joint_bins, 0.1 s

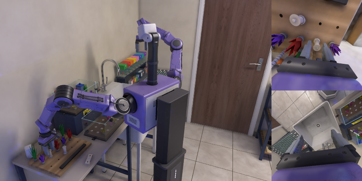R joints 160 37 39 68 77 145 137, 473 -347 538, 0 0 -100, 0 100 0, 94. L joints 142 54 -12 91 -36 -48 26, 425 545 49, 0 0 -100, -38 92 0, 38. Torso joints 786. Base. Camera -699 858 929, 66 -63 -41, -70 -72 -1

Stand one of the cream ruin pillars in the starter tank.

128 128 128 128 128 128 128 255 128 128 128 128 128 128 128 54 128 128 128 128
